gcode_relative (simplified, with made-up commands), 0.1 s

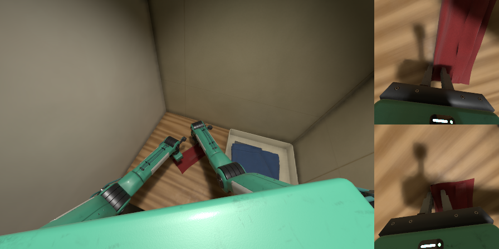R 634 -174 14, 3 -10 -99, -88 -47 2, 22. L 543 -8 14, 3 -10 -99, -88 -47 2, 22. Base. Head -9 52. Camera 131 -12 905, 61 -9 -79, -15 -99 0

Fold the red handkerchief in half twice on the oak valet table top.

T2 G91 G1 X0.0 Y0.0 Z0.0 A0.0 B0.0 C0.0 S22.1
